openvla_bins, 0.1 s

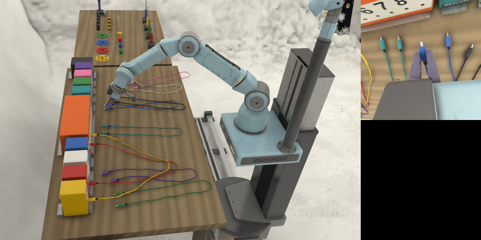R -348 -78 1761, -48 74 47, -20 -62 76, 11. Base. Camera 1138, 7 -78 -62

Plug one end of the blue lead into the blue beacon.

129 137 113 128 130 128 0 128 128 128
